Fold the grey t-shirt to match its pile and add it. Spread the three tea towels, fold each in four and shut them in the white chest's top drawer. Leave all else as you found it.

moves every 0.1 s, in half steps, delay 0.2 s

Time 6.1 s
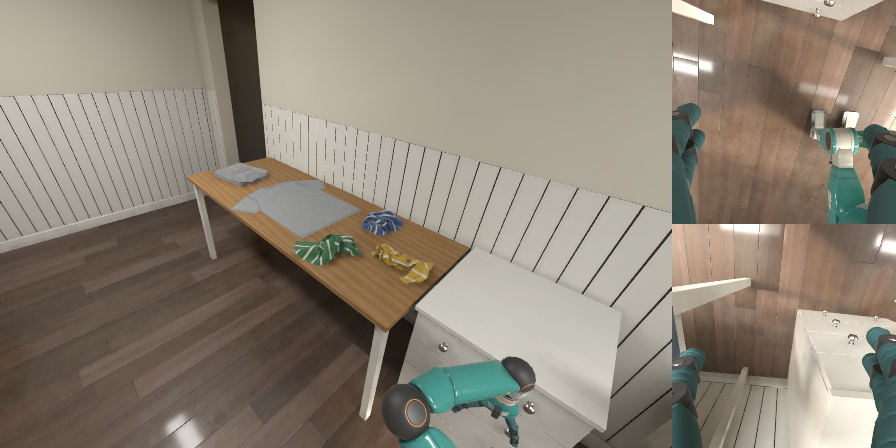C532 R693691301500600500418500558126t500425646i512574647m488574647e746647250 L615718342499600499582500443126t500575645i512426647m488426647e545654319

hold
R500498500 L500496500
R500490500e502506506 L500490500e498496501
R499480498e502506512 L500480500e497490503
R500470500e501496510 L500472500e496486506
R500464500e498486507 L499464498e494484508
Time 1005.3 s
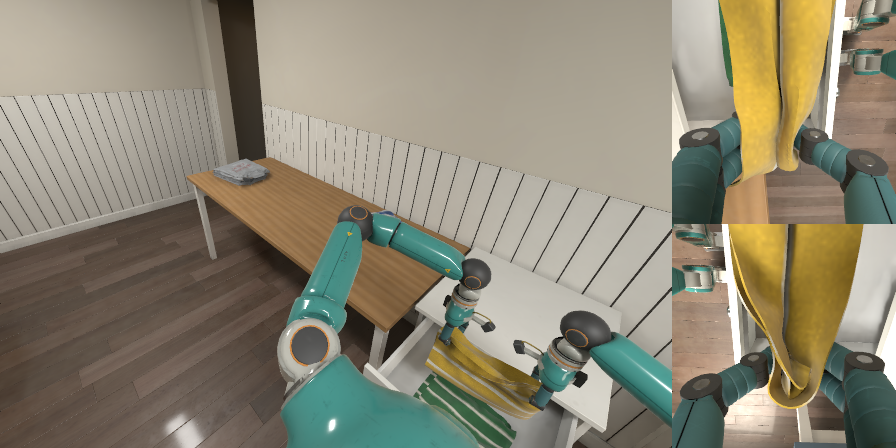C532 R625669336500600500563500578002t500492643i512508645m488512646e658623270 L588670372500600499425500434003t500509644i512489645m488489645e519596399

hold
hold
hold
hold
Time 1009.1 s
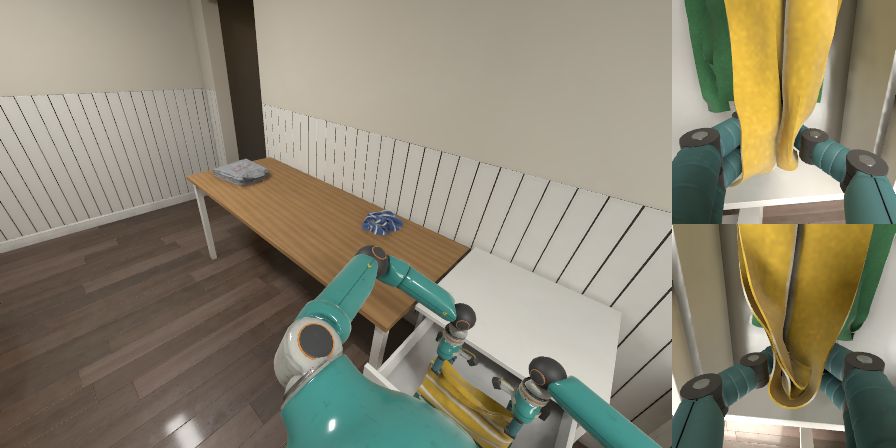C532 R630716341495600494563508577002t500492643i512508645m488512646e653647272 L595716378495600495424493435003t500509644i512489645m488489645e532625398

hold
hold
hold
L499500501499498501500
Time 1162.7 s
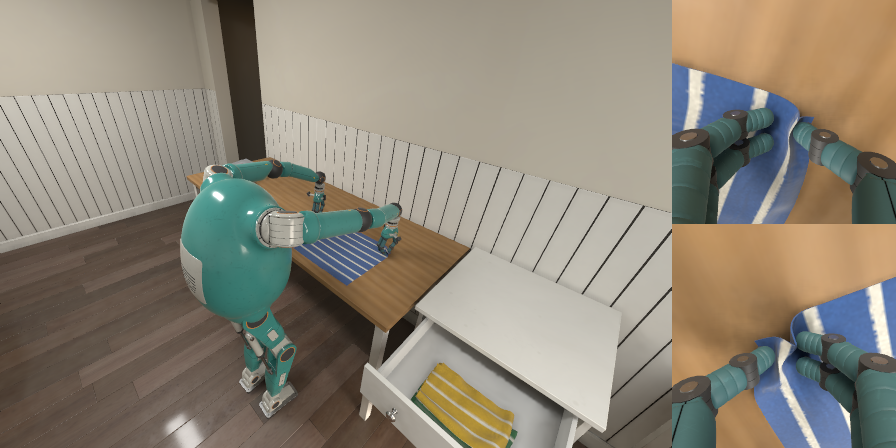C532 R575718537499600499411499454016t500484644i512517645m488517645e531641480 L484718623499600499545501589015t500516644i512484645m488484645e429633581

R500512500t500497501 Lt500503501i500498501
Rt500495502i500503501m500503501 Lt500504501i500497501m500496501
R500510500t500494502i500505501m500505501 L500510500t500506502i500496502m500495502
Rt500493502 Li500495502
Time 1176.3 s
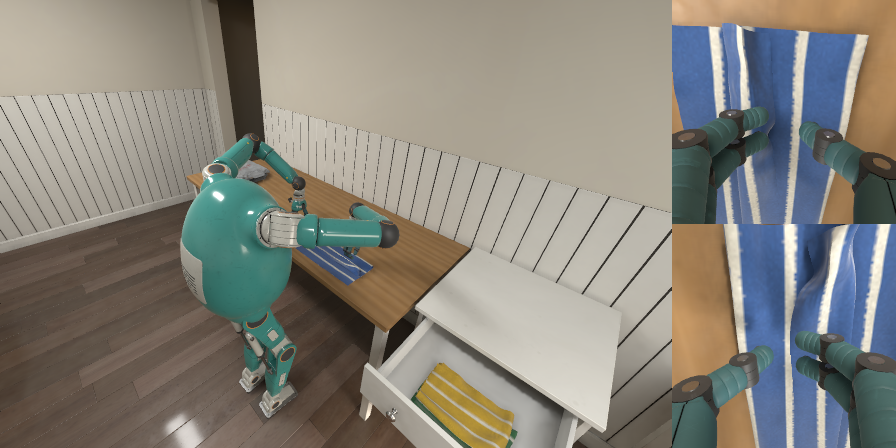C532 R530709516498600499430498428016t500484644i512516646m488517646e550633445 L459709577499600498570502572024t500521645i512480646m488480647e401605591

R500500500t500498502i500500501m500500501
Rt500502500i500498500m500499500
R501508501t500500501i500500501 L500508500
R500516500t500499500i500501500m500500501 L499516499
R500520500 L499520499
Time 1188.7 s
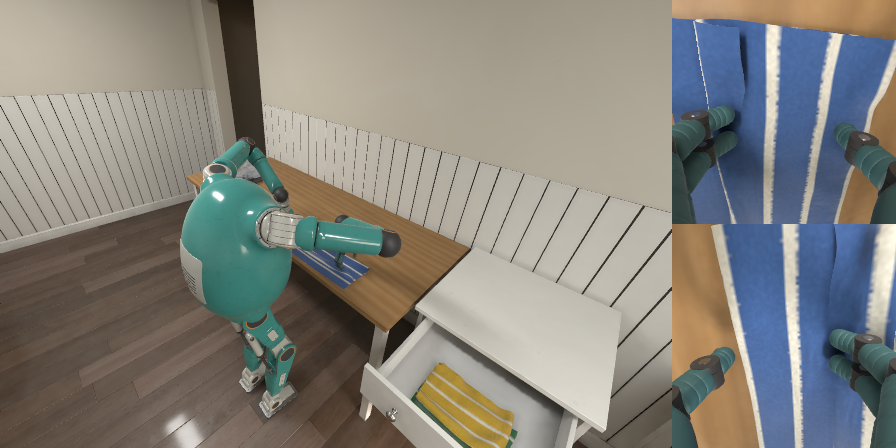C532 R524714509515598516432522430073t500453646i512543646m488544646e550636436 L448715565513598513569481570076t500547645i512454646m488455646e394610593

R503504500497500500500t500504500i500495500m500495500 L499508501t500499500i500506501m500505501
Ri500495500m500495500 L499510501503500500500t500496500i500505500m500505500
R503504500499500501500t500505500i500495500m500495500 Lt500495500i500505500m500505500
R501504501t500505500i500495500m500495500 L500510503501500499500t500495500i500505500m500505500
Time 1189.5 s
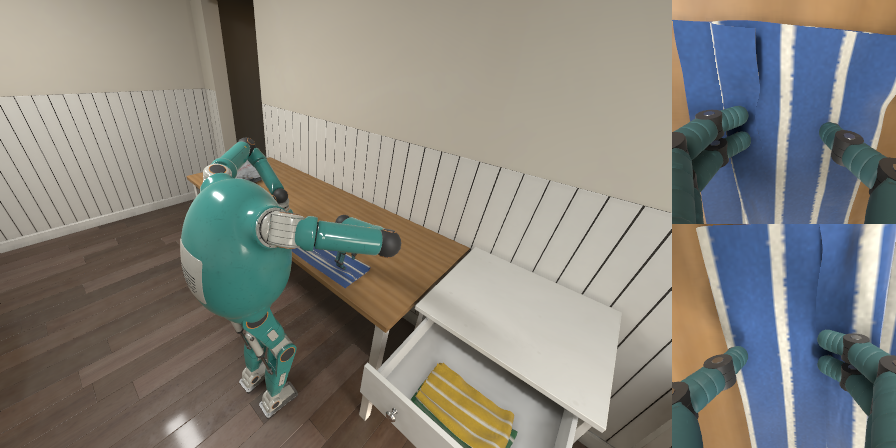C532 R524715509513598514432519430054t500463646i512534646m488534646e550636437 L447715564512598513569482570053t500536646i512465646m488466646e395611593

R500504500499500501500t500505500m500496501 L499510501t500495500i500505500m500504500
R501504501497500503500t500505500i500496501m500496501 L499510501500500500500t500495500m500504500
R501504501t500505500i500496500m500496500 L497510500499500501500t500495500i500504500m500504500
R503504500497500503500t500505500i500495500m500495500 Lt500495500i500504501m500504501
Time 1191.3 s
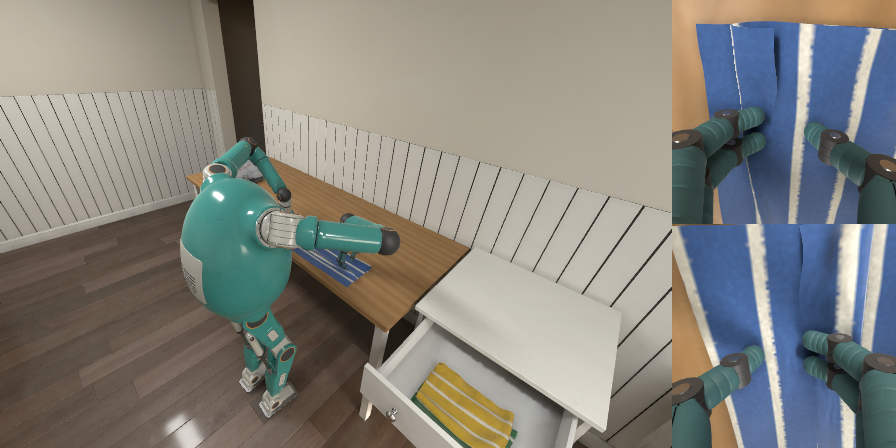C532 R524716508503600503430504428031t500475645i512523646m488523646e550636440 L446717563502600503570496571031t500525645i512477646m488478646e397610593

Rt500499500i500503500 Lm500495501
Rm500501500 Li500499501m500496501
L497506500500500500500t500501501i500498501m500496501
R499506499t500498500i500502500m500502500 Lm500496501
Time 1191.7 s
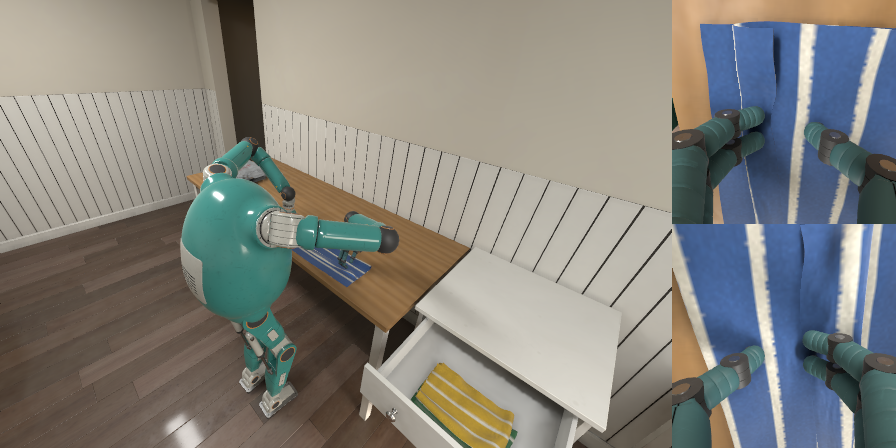C532 R525717509497600497430496428031t500475645i512524647m488523647e550636442 L446717564497600498570503571032t500525645i512477647m488476647e398610592

Ri500502500m500503500 Li500497500
Rt500496501i500504501m500505501 L499506499t500502500i500496500m500495501
R497506497t500496501 L497506497t500501500i500497500m500496501
R497506494t500493501i500506501m500507501 Lt500504500i500495500m500494500
R496506493t500495501i500504500m500505500 L496504499t500503500i500496500m500495500
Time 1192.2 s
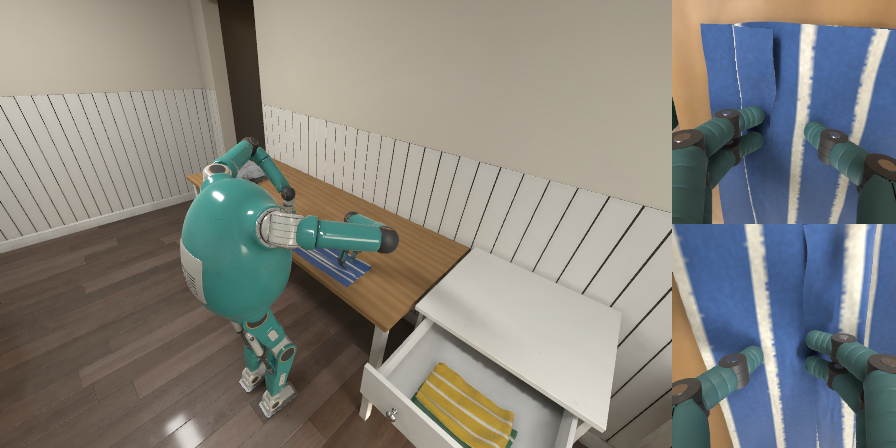C532 R524717509498600497430497428035t500474645i512526647m488525647e550636442 L446717564497600498570503571033t500526645i512475647m488475647e398610592

R494506494t500491501i500508500m500509500 L494506497t500505501i500494501m500493501
R496506496500500500500t500493501i500505500m500506500 Li500495501m500494501
R496506496t500489501i500508500m500509500 L497506497500500500500t500506501i500493501m500494501
R496506496m500506500 L497506497
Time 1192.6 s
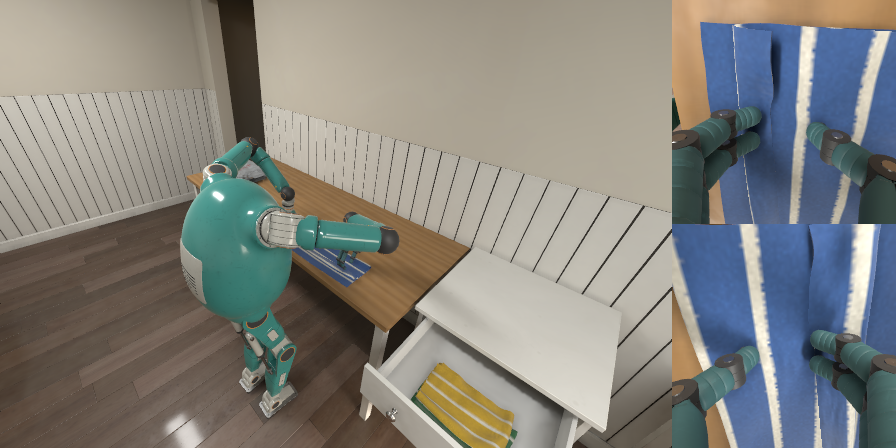C532 R524717508498600498430497428045t500470645i512531647m488531647e550636441 L446717563498600498570503571038t500528645i512474646m488472647e398610593

R496504496500500500500t500488500i500508500m500508500 Lt500507500i500492500m500494500
R499506496m500506500 L497506497
R499506499t500490500i500506500m500507500 Lt500507500i500493500m500494500
R497504497t500489500i500507500m500507500 L499504499500500500500t500507501i500494501m500494501
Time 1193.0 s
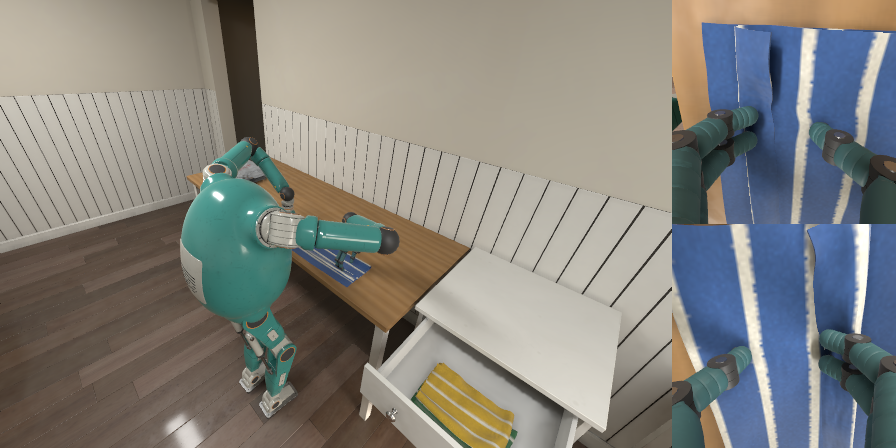C532 R523717507498600498430497428059t500462645i512538647m488538646e550636440 L446717563498600498570503571044t500530645i512469646m488470646e398610593

R497504497 L499504499
R497506497t500491500i500505500m500506500 L497506500t500498500i500502500m500502500
R497506497t500500501i500501500m500500501 L497506500t500492499i500507499m500508499
R497506497500500500500t500507500i500495500m500495500 Lt500487498i500511498m500512498
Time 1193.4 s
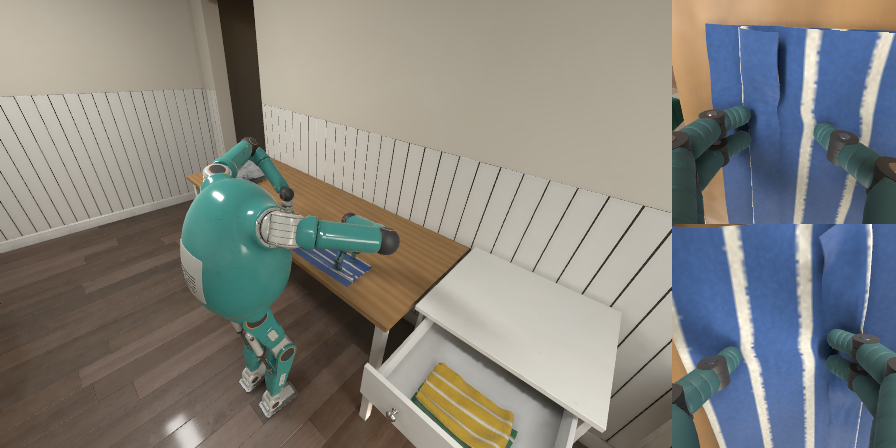C532 R522717506498600498430497428071t500455645i512543647m488544646e550636440 L445717562498600499570502571052t500534645i512464647m488464647e398610593

R497506497t500512500i500491500m500491500 L497506497t500490498m500508498
R496506496t500513499i500490500m500490500 L497506497500500500500t500495499m500505499
Rt500509499 Lt500498500i500503500
Ri500494500m500494500 L499504499t500500501i500501501m500501501
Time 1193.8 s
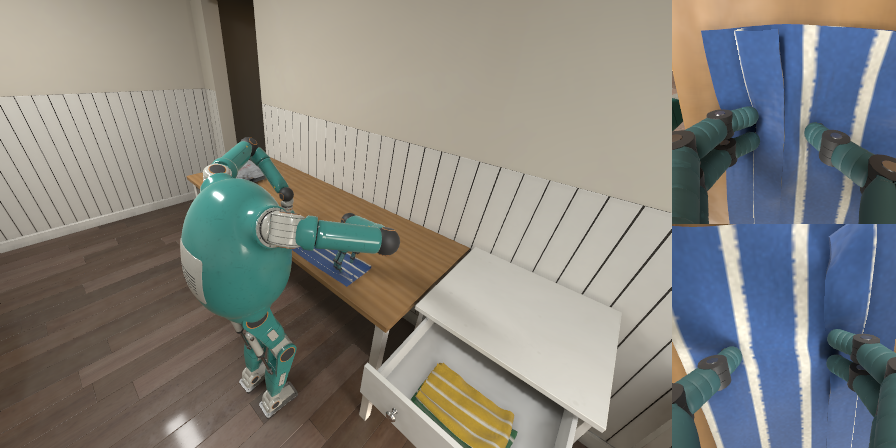C532 R521717505499600498430498428062t500461645i512540646m488540646e550636440 L445717562498600499570502572032t500523643i512474645m488474645e397610593

Rt500503500i500495500m500495500 Lt500501502i500500501m500500501
Rt500501501
Ri500497500
hold
R499506499t500498500i500501500m500500501 L499506499499500501500t500503501i500498501m500499501
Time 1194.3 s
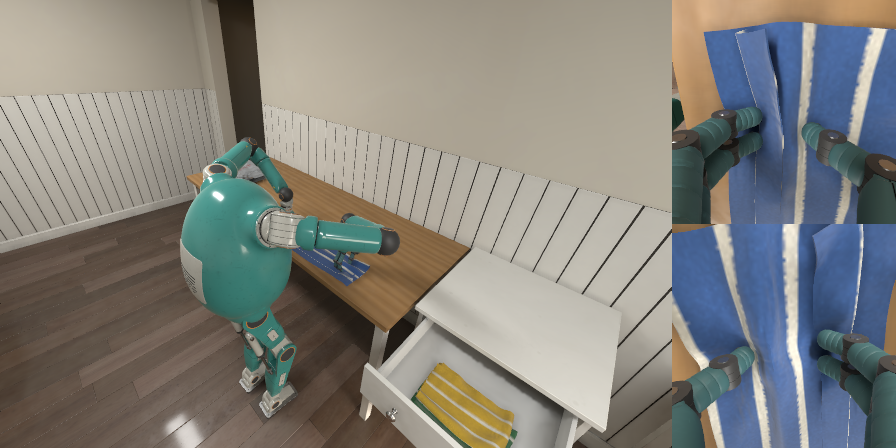C532 R521717505498600498430497428050t500467645i512534646m488535646e550637439 L445717562499600499570501572031t500523644i512475646m488475646e397610593

R497506497501500499500t500490501i500508501m500508501 L499504496t500510501i500492501m500492501
R499506496t500482500i500516500m500515500 L499504496497500503500t500517501i500487500m500486500
Rt500482500i500517500m500517500 Lt500517501i500486500m500486500
R499508499t500485499i500516499m500517499 Lt500516501i500489500m500489500
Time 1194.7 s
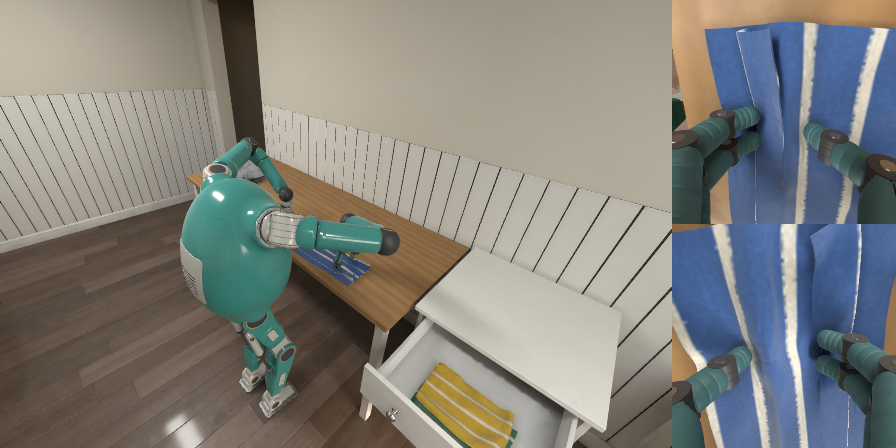C532 R521717505499600499430498428062t500459646i512539647m488538647e550636439 L445717561498600499570502572043t500529645i512469647m488469647e397610593

Rt500493500i500507500m500507500 Lt500509501i500499500m500499500
R497506497t500491499i500512499m500513499 L500506500t500512500i500497500m500497500
R496506496t500495500i500507500m500507500 L497506500t500509500i500501500m500499500
R496506496t500491499i500513499m500514499 Lt500511500i500497500m500497500
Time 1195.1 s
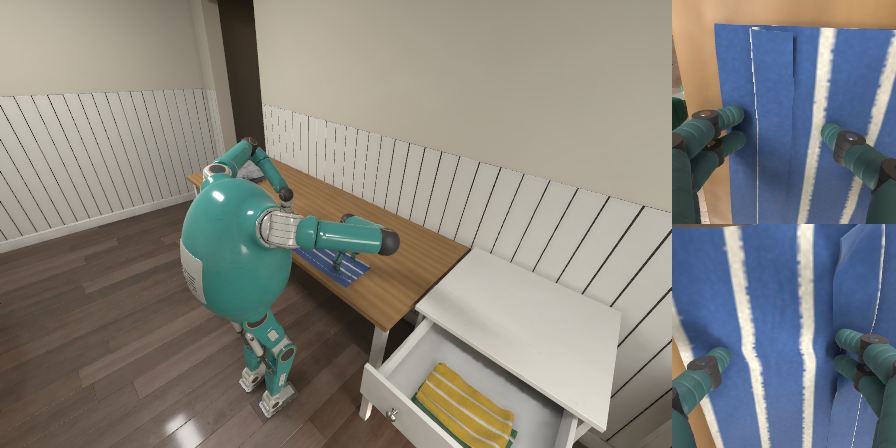C532 R521717505499600499430498428087t500446645i512550646m488550646e550637439 L445717561498600499570502572063t500540645i512461647m488461647e397610593

R497506494t500496500i500507500m500507500 L499504499i500498500
R497506494t500493499i500511499m500512499 L499506499t500508500i500495500m500496500
R496506496t500496499i500506499m500507499 L499506499500500500500
R494506494t500493499i500509499m500510499 Lt500505500m500496500
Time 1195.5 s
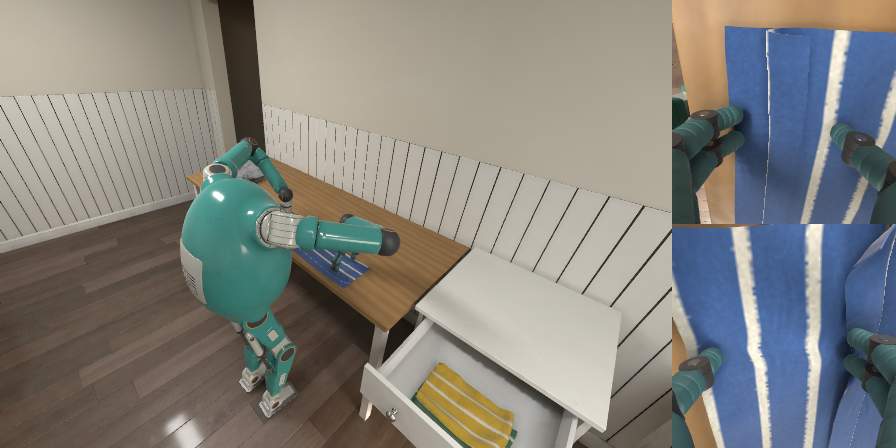C532 R520717504499600499430498428102t500440645i512559646m488559646e550637439 L444717561498600499570502571073t500548645i512458647m488459647e397610593

R494506494i500506499m500506499 L497504497i500496500m500495500
R496504493501500499500t500493499i500507499m500507499 Li500495500m500495500
R497504494t500494500 L497506497t500501501i500494500m500494500
R497504497t500494500m500504500 L497504497i500494500m500498500
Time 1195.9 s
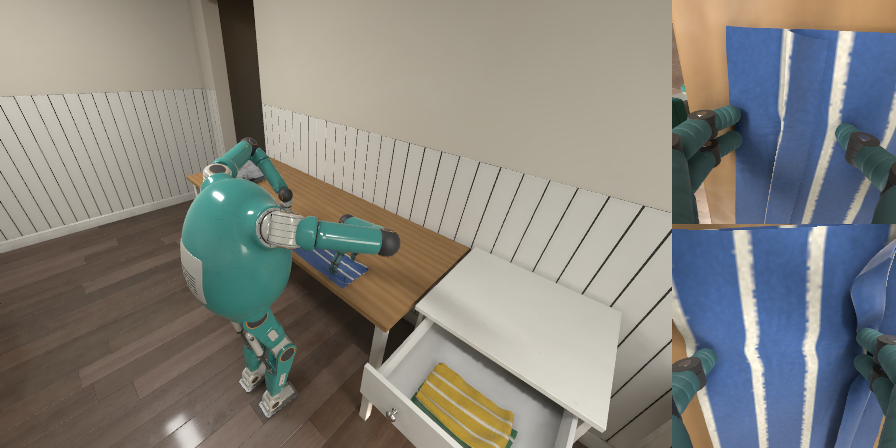C532 R519717503499600499430499428116t500434644i512566646m488567645e550637438 L444717561498600499570502571079t500552645i512457646m488455646e397610593

R496504496i500503500 Li500493500
R496506496i500503500 L496506499i500497500
R496506496i500502501m500502501 L497506497m500499500
L497506497t500498500i500501500
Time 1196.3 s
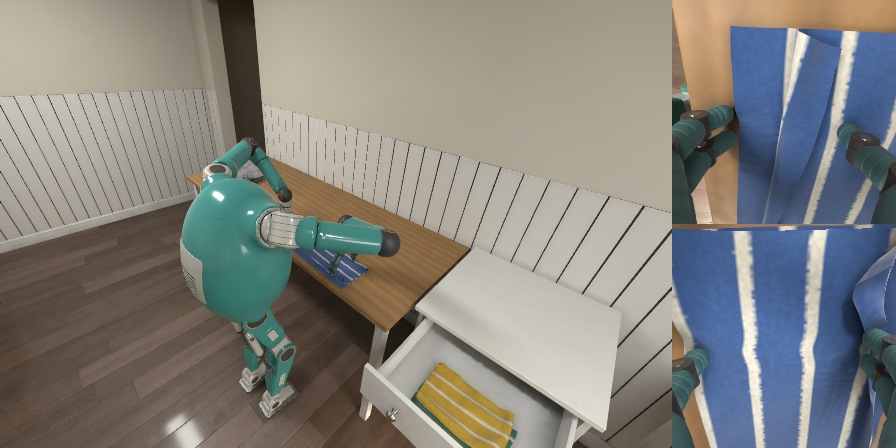C532 R519717502499600500430499428125t500429644i512571645m488570645e550637437 L444717560499600499570501571084t500553646i512451646m488453646e397610593

R496506496t500499501 L497506497t500498500i500500501m500498500
R494506494t500498501i500500501m500502500 L494506497i500500501
R494506494t500498501i500501501m500503500 Li500499500m500498500
R494506494i500502501m500504500 L496504496499500501500i500498500
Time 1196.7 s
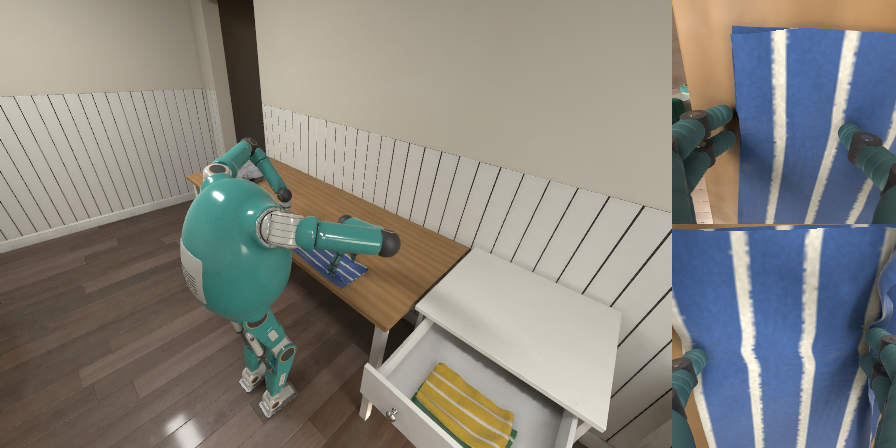C532 R518717502499600499430499428126t500427644i512572646m488571647e550637437 L443717560499600499570501571085t500554645i512451647m488451646e397610593

R494506494m500504499 Lt500497501
R494506494t500499501i500504500m500506499 L497506497i500497500m500498500
R494506494t500499501i500503499m500506498 L494506497m500499500
R494506494t500500501i500503499m500506498 Lt500498500i500495499m500498500
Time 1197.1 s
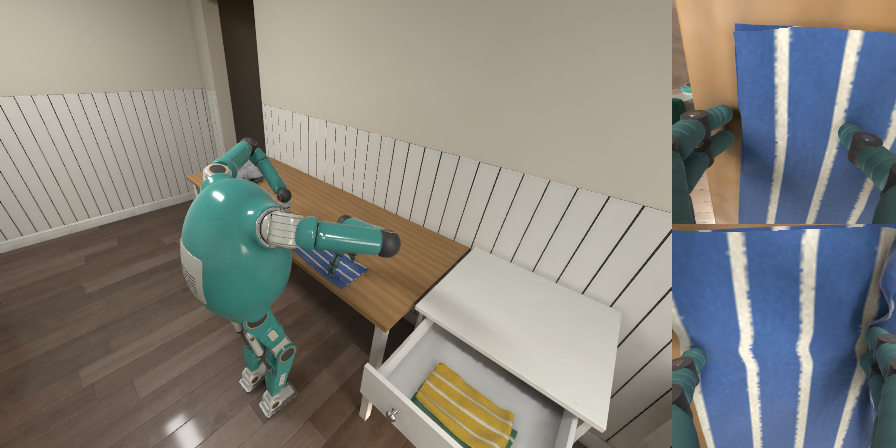C532 R517717501499600499430499428126t500426645i512574647m488573647e550637437 L443717560499600500570501571086t500553646i512450647m488450647e396611593

R494506494 L496504496m500499500
R496506493499500499500m500506497 L496504496t500499500i500495499m500497500
R496506493i500501499 Li500499500m500498500
R494506494500500500500 L496504499i500501501
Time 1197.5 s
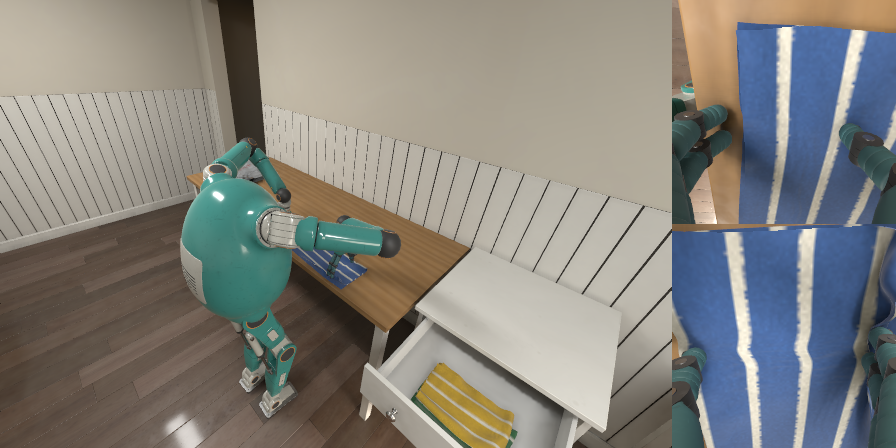C532 R517717501500600500430500428126t500426646i512576647m488573648e550637437 L443717559499600500570501571090t500554645i512446646m488449647e396611593

Rt500499499i500500499 Lt500498501
hold
R499504499t500498499i500499500 L499504499499498501500
hold
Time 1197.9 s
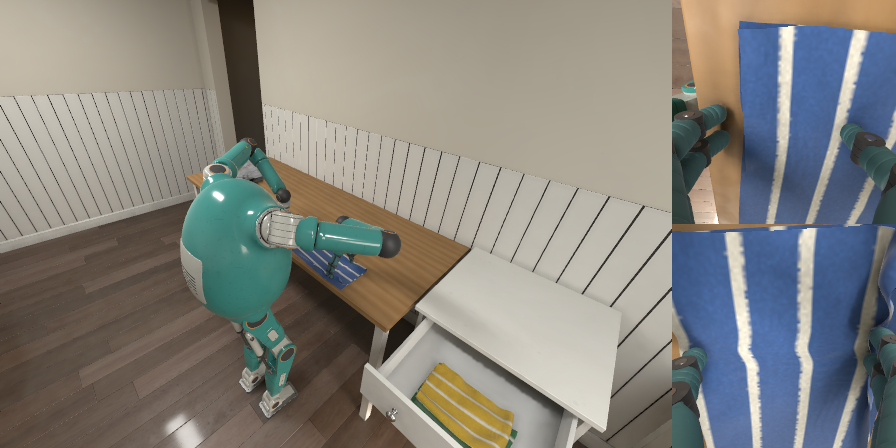C532 R516717500500600500430500428126t500427646i512576646m488574647e550637436 L442717559499600500570501571092t500555645i512446647m488447647e396611593

Ri500499501 L497506500499500501500
Ri500499501 Lt500497501
hold
Ri500499500m500500499
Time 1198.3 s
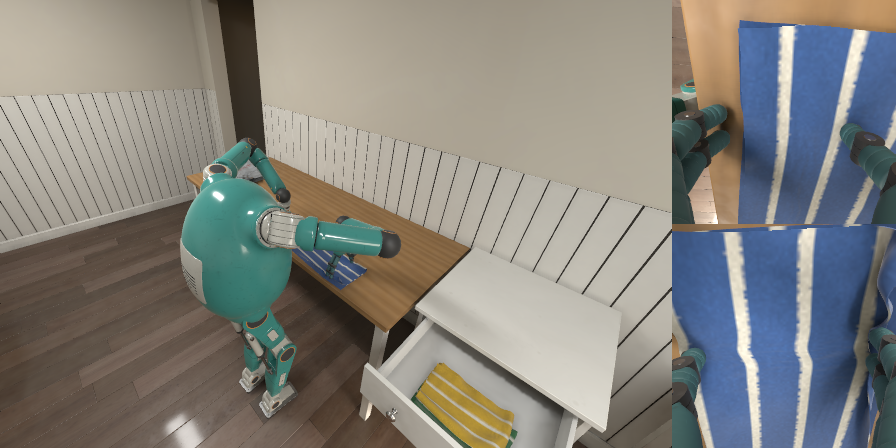C532 R516717500500600500430500428126t500426646i512575646m488577645e550637436 L442717559500600500570500572091t500555646i512447647m488447647e396611593

Rm500499500 Lt500496500
R500504500i500499501m500498501
Rm500497502
R497500497501500499500i500498501m500496502 L499502499t500497500i500501499
R496498496504500496500 L497498500t500498500i500500499m500501500
R494496494506498494500m500496501 L497494500i500501500m500501500
R493494493507500493500t500501500m500497501 L499490501500500500500t500496500i500504500m500504500
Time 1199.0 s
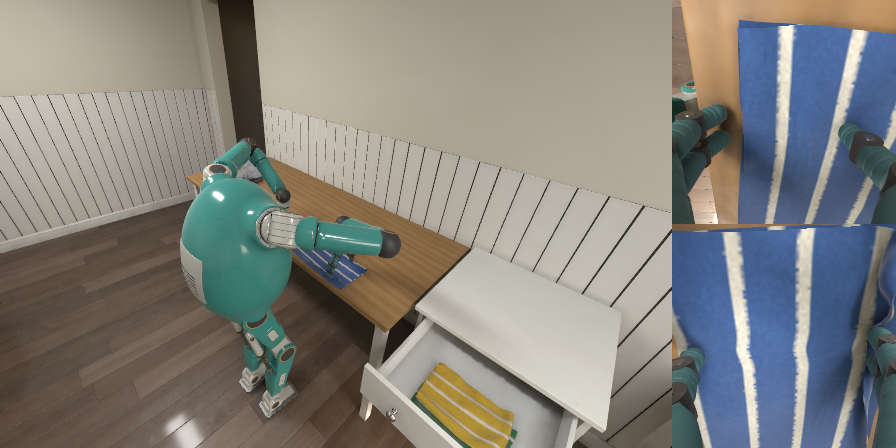C532 R516717500501600500430501428126t500425645i512573647m488576646e550637436 L442717559499600499570501572089t500553646i512447646m488447647e396611593

R493492493506500494500t500505502i500497501m500495502 L500486503t500497500m500503500
R494492491t500510504i500493502m500493503 L500484503i500504500m500504500
R494492491503500497500t500514504i500490503m500489503 L500484503t500498500i500505500m500505500
R494490491503500497500t500498499i500502499m500501499 L500484503t500498500i500506500m500505500
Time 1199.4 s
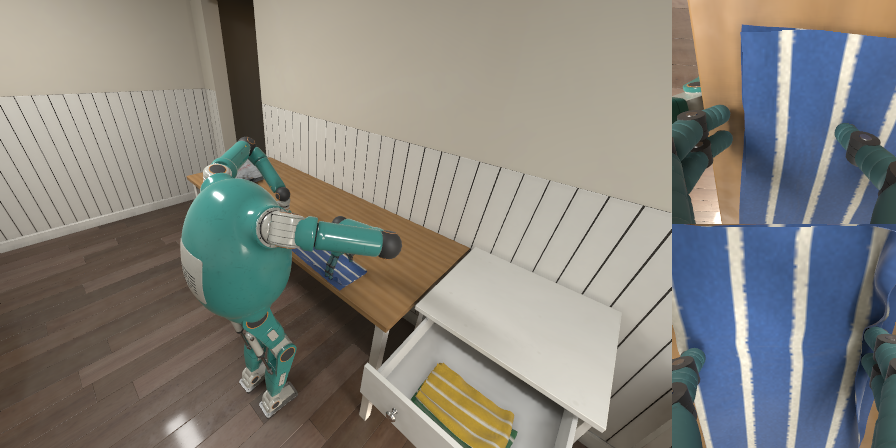C532 R515715498504600504431506428126t500428646i512571648m488571648e551636434 L442715560499600500570501572083t500550646i512450646m488450647e394609593

R496490493t500499499i500501499m500501499 L499486504t500497500i500506500m500505500
R499490493t500496496i500502497m500502497 L499486504t500497500i500505500m500505500
R500488494 L500488506t500497500m500505500
R503486494497500503500t500502498i500498499m500498499 L501490507t500497500i500504500m500505500
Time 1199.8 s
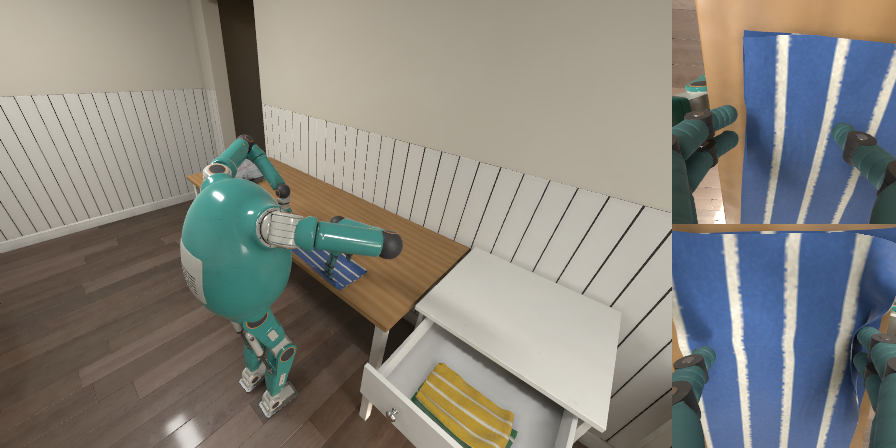C532 R514713497506600505431508428119t500432648i512568648m488568648e551635432 L442711560499600499570501572074t500548646i512456646m488456646e392606593

R503486494t500504499i500496499m500496499 L501490507t500497500
R506486494497500503500t500503501i500498501m500498501 L500488506t500496500i500504500m500504500
R503486494496500504500t500507502i500495501m500495501 L500488506t500495500
R503486494t500503500i500495500m500495500 L500490506t500495500i500504500m500504500
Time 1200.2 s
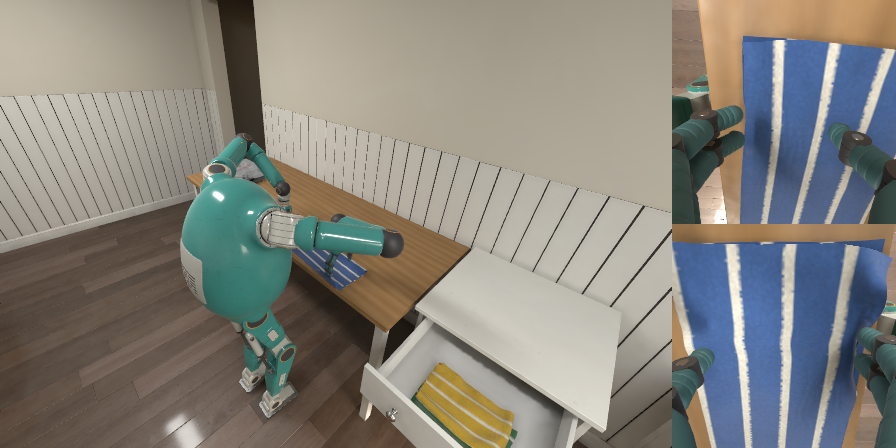C532 R514710495505600504431506428112t500435645i512564647m488564647e551632431 L442708562499600499570501572066t500544646i512460646m488461647e391605592

R503486494497500503500i500497499m500497499 L501490507t500495500
R506486494497500503500t500505499i500497499m500497499 L501490507t500495500i500504500m500503500
R506486494497500503500t500502500i500496500m500496500 L500490506t500498500i500502500
R503488494497500503500t500502500i500495500m500495500 L500492506t500494499i500505500m500505500
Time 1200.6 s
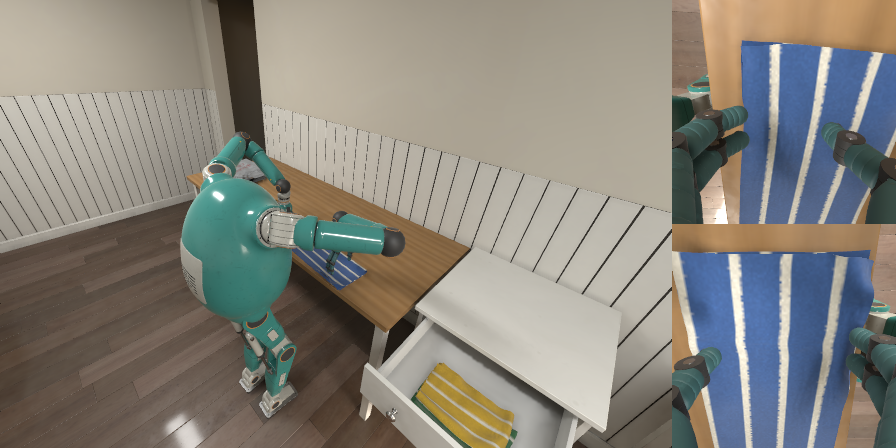C532 R515706494502600502431503428104t500439646i512560647m488560647e552630430 L442706563499600499570501572057t500538646i512464646m488464647e389603592

R501492496497500503500t500502500i500495500m500495500 L501494504t500497500i500501500m500502500
R501496499i500496500 L500496503t500492499i500505499m500505499
Rt500503500 Lt500501500i500499500m500499500
Rt500500499i500499500 Lt500502500i500499500m500499500
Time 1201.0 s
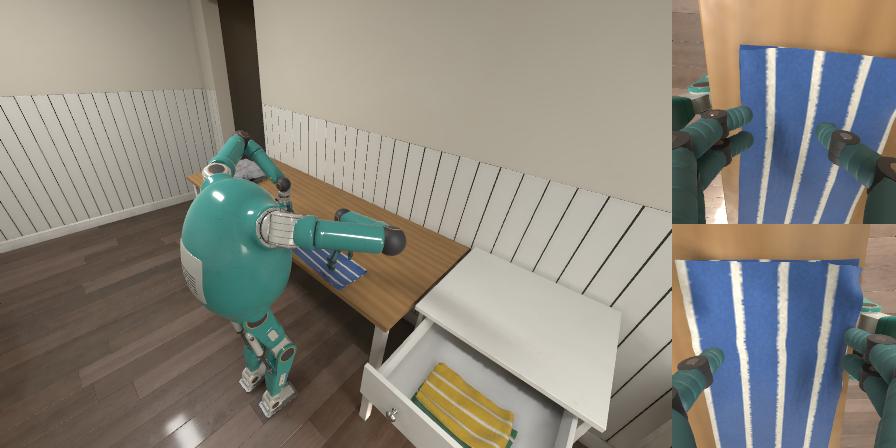C532 R516704493500600500431500428096t500442646i512555647m488555647e552628429 L442704564499600499570501572049t500534645i512467646m488468647e388602592

Rt500503500i500496500m500496500
Rt500502500i500499500m500499500
Rt500505500i500497500m500497500 B500500498
Rt500501500i500502500m500501500 B498500488
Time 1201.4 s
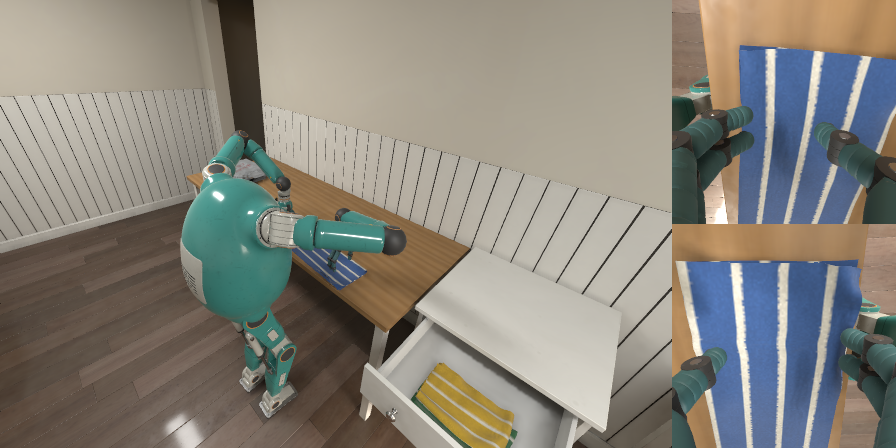C532 R516704493500600500431500428091t500444645i512553647m488553647e552628429 L442704564499600499570501572049t500534645i512467646m488468646e388602592

B495500471
Rt500498500i500502500m500502500 B493500454
Rt500499500 B492500443
B491500441
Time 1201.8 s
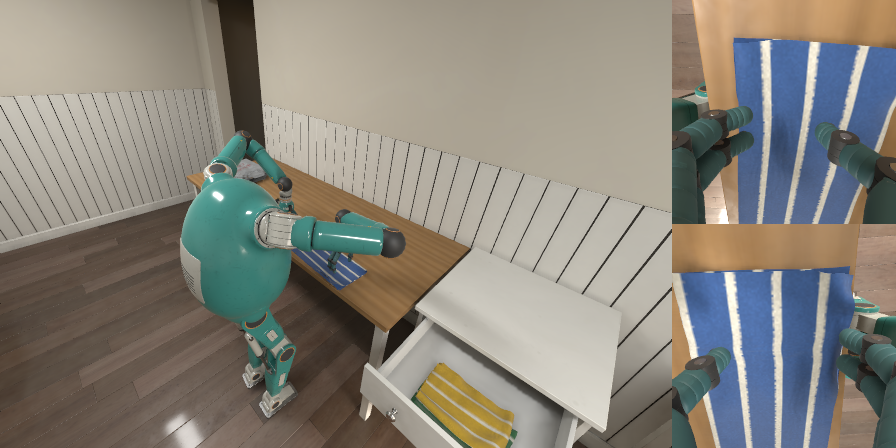C532 R516704487500600500427500432089t500447646i512553647m488552647e547628418 L447704562499600499574501568050t500534645i512467646m488467646e397602593

R500500500 B492500447
L500500500 B494500461
B497500479
hold
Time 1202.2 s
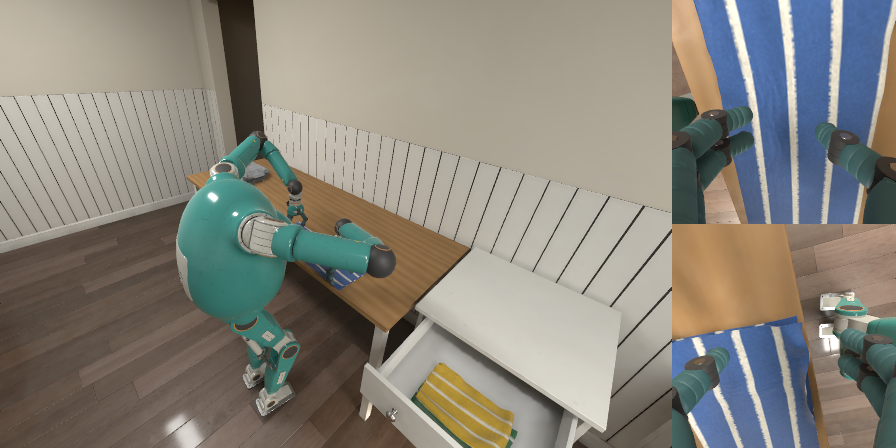C532 R516704469500600500416500445090t500446646i512553647m488553647e535628397 L460704555499600500584501554050t500534645i512467646m488467646e414602594

hold
hold
hold
hold
